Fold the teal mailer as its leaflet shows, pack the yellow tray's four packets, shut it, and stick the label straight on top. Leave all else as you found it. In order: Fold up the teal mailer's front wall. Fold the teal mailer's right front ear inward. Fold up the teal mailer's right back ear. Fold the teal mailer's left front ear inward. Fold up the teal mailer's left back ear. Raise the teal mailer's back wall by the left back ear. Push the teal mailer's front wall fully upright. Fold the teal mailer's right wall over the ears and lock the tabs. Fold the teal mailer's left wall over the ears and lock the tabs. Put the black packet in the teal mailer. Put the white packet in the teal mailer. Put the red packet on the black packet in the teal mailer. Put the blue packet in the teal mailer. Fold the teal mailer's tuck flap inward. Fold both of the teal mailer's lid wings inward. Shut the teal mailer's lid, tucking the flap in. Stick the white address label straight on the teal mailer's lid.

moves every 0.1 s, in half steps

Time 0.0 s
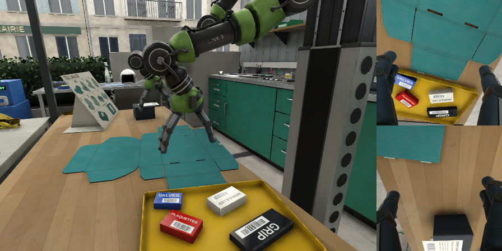C517 R457553509500600500408500460126t500425646i512574647m488574647e522466505 L499552387500600500592500540126t500575645i512426647m488426647e561461395

R504498499 L504498499
B501502495
B504506482
B508511465
B512515450
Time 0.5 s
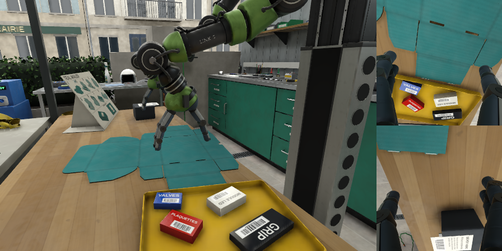C517 R460553517500600500406500467126t500425646i512574647m488574647e523466507 L494552393500600500594500533126t500575645i512426647m488426647e557461395

R501498497 B514518439
B515520434
B515520435
B514518442
B511514453
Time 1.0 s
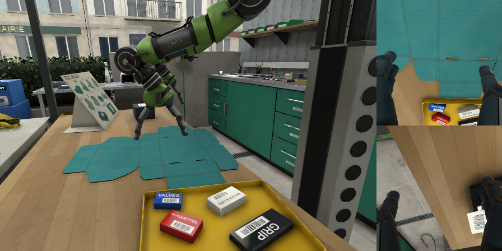C517 R473553540500600500400500491126t500425646i512574647m488574647e533466517 L475553412500600500600500509126t500575645i512426647m488426647e536461399

B507509468
B503504485
hold
hold
hold
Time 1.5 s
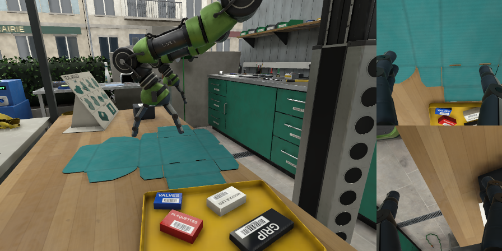C517 R475553543500600500400500493126t500425646i512574647m488574647e534466518 L474552414500600500600500507126t500575645i512426647m488426647e535461400

hold
L501498497
hold
hold
hold
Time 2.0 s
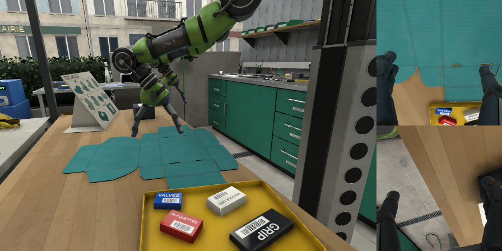C517 R474553543500600500400500493126t500425646i512574647m488574647e534465518 L474552414500600500600500507126t500575645i512426647m488426647e534461400

hold
R508504463503474505500 L520506486495526506500
R510512427504446509500 L534516472491552511500
R515520395506424513500 L550524460486574515500
R516520387507416514500 L554526455485580513500
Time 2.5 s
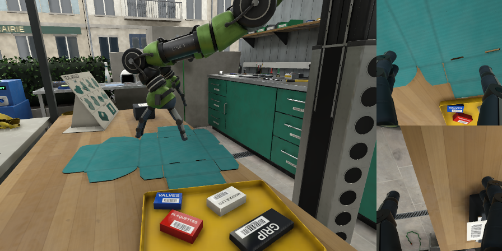C517 R475555532495600501406496465126t500425646i512574647m488574647e541471511 L478555410494600496598505479126t500575645i512426647m488426647e543468400

R517520384507414514500 L557526456484582511500
R515522388506414515500 L552526456482584510500
R513524389505414514500 L552528456484584509500
R513524389505416514500 L552528456484584509500
R515522388507416514500 L554528455487584509500
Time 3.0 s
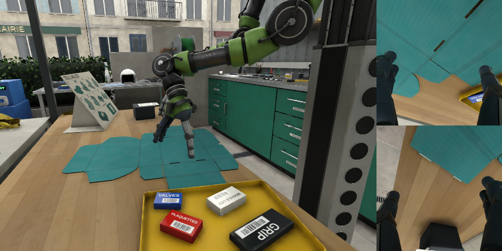C517 R477560509485599500444491418126t500425646i512574647m488574647e558479500 L488561401483598492568506427126t500575645i512426647m488426647e564478398

R515522388507416514500 L554528455490586510500
R515522388506414515500 L554528455494586512500
R515522388506414515500 L552526456495582511500
R515524388505414514500 L539518468497558509500
R513522396505420514500
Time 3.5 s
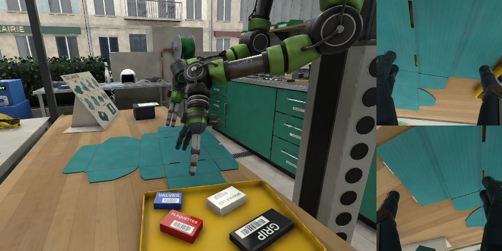C517 R480565486477597493502493400126t500425646i512574647m488574647e571482496 L498566393474597500521506402126t500575645i512426647m488426647e587484392

R509516425502442510500
R504508461
R503504486499488503500
hold
L503498501
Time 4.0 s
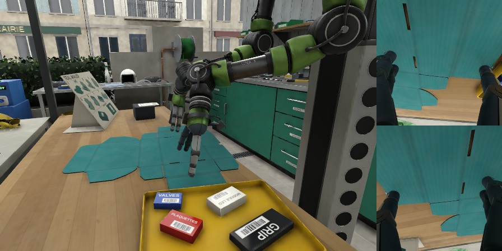C517 R480567479476596489522495403126t500425646i512574647m488574647e574483496 L498567393473596501519506402126t500575645i512426647m488426647e590484392

hold
hold
hold
R503496501 L503498501
hold
hold
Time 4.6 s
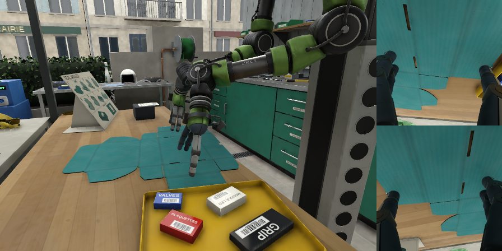C517 R481566479476596489521494402126t500425646i512574647m488574647e575483496 L498566393473596501519506402126t500575645i512426647m488426647e590484392

hold
hold
R498520501 L500518500
R497538502500498500500 L500536500499500498500
R497542502 L500542500
R501532502500500500500 L499532503500502500500
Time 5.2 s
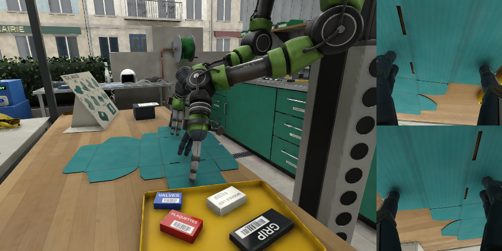C517 R480572479476596489522494403126t500425646i512574647m488574647e572483495 L498571393474597500519505402126t500575645i512426647m488426647e588484392

R515518507500506500500 L496518505500508500500
R532508514500514500500 L490508510500514500500
R548506520500518500500 L486504512500520500500
R553506524500522500500 L483504514501522502500t500498501
R553506524499524498500 L481504515501524502500
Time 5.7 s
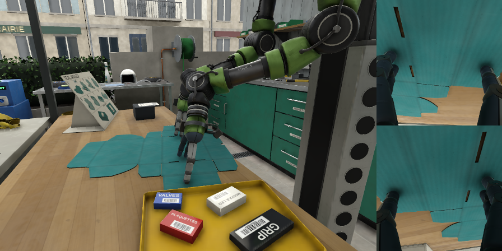C517 R486573482474596493513496401126t500425645i512574647m488574647e576483496 L496573395474597502509504400126t500577645i512426647m488426647e586484393

R550504523497522499500 L481504515503522501500t500497501
R537504518497516499500 L488502511503516501500
hold
Lt500496502
hold
R507504503
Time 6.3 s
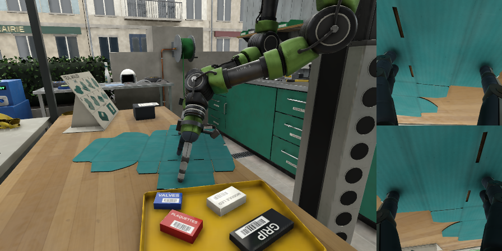C517 R491573484473596495505496400126t500425645i512574647m488574647e581484498 L494573396474596504501504400126t500576645i512426647m488426647e585484393

L499504503
hold
Lt500496502
R510492500495504496500t500508500i500492500m500492500 L499492506
R520468498491506497500t500512500i500488500m500488500 L497474514t500495502
R540444491482512498500t500512500i500489499m500489499 L490464534502500499500
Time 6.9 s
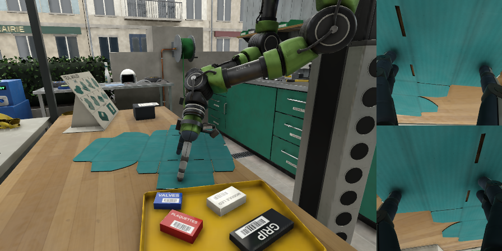C517 R492571484474596494503494400117t500432646i512566647m488566647e582484498 L493572397474596504500504400126t500574646i512426647m488426647e585484393

R571430483470518499500t500511499i500490499m500490499 L481470564t500499500
R599428475458526500500t500511500i500489500m500489500 L473484587497498499500t500502499
R615430469452530497500t500512500i500488500m500488500 L469498599496498501500t500503499
R621432467447532498500t500504501i500496501m500496501 L474510589496498501500
R619436464447532498500t500512500i500491500m500491500 L481526564
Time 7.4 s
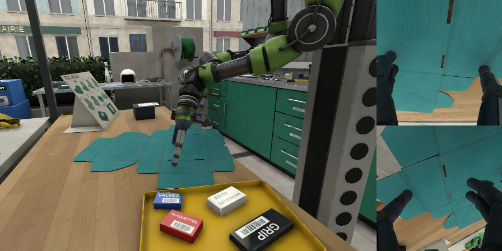C517 R510557479472592473486468406085t500448646i512550647m488550647e603483506 L488569413474597502502502400126t500575646i512426647m488426647e576482399

R614452460446532499500t500502500i500499500m500499500 L489534537
R603476453447532500500t500510500i500492500m500492500 L496538515
R587510447446532503500t500498500i500501500m500501500 L501530504
R569546438449532507500i500501500m500501500
R553580432448532509500
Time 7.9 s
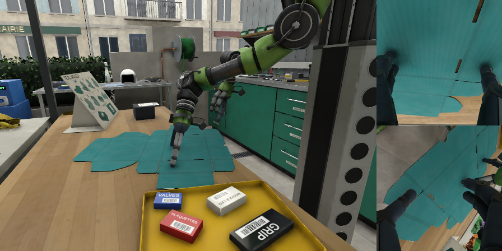C517 R530554468461577449468437430077t500453646i512547647m488547647e623476514 L486573417473596502502503400126t500577645i512425646m488426647e570480402

R539604427448532509500
R528596439457528508500 Lt500498501i500502501
R518564463472518505500 Lt500497501
hold
Lt500496501
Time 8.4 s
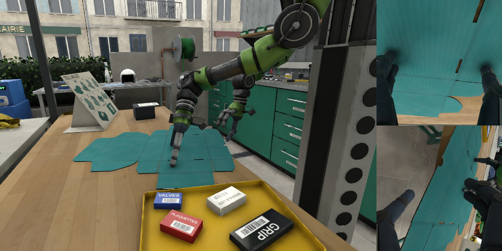C517 R536569457448559438462419455079t500451646i512547647m488547647e622476519 L486573418474596502502503400126t500577645i512425646m488426647e570480402

hold
Lt500495502i500502501
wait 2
R496500498 Lt500494503i500503502
R495502496
hold
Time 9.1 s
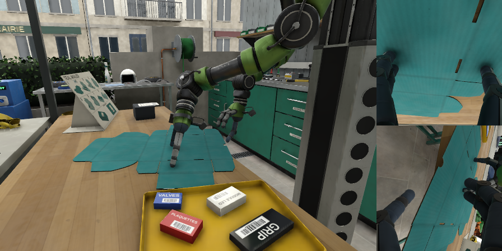C517 R535569457448559438462419455079t500451646i512547647m488547647e621476519 L486573417474596502502503400126t500577645i512425647m488426647e570480402

Lt500494503i500504501
R497500499 Lt500494503
R498500501 Lt500493503
Li500504502
R494500499
R473500497 Lt500492503i500505502
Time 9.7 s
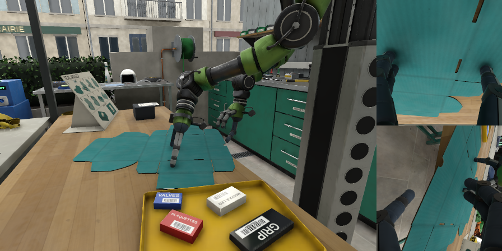C517 R535569457448559438462419455079t500451646i512547647m488547647e621476519 L486573417474596502502502400126t500576645i512425646m488426647e570480402

R451496495500502500500
R446478496
R452456497 Lt500492503i500506503
R456434496
R452422497t500503500 Lt500492503
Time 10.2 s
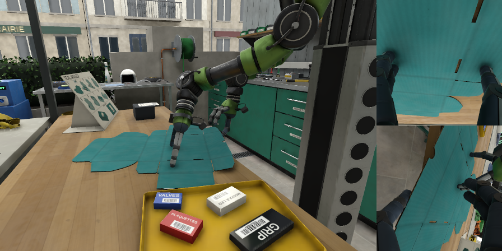C517 R527564457448559439461419455084t500447645i512547647m488547647e619478515 L486573418473596501503502400126t500576645i512424646m488426647e570480402

R441424495t500506500 Lt500491503i500507503
R427434492t500508501
R414454492t500508501 Li500508503
R407474492t500509501
R411494494 Li500509503
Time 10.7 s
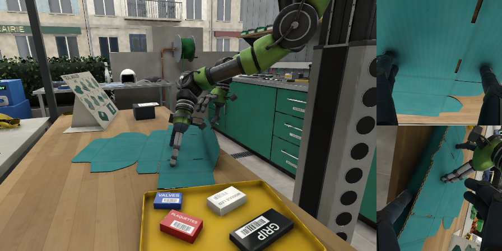C517 R514553456448559439461420455081t500449645i512547647m488547647e614480510 L486573418473596501503502400126t500576645i512424646m488426647e570480402

R422510496t500507500
R436518496 Li500510503
R449520497t500506500
R466516497t500505500 Lt500490504i500511503
Rt500503500
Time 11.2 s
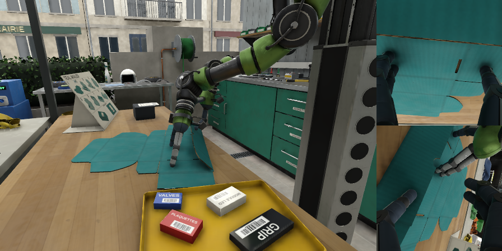C517 R502555456448559439461420455075t500455645i512547647m488547647e603483505 L486573418473596501503502400126t500576645i512424645m488426647e570480402

R493500497t500501500 Li500512504
R504494499499496503500
R533484509499490503500t500499501
R564476522499482503500t500498501 Lt500489504i500513505
R585482541499476503500
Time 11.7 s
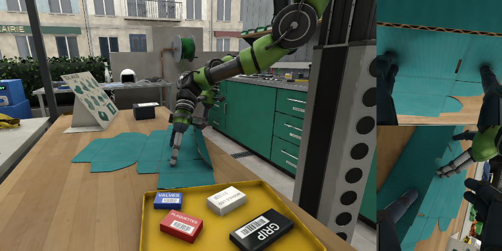C517 R508553458451559436464419453075t500455646i512547647m488547647e611481506 L486573418474596501503502400126t500576645i512424645m488426647e570480402

R585496560499472503500t500496500 Li500514505
R567514583503472501500 Li500514505
R543526597504472499500t500497500
R503524593505474497500t500499500 Lt500489505i500515506
R469518575505476497500 Lt500488505
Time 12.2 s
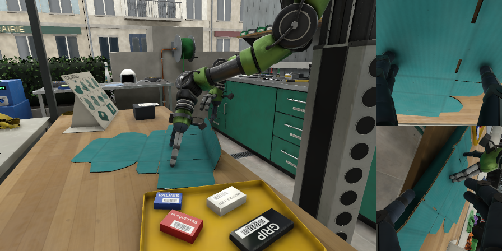C517 R519555473463560429473420447079t500451646i512547647m488547647e615480499 L486573418473596501503502400126t500576645i512424646m488426647e570480402

R436506542503476498500
R420498507503476498500 Li500516505
R417496472502476499500
R428498445503474501500
R452504424501472502500 Li500517505
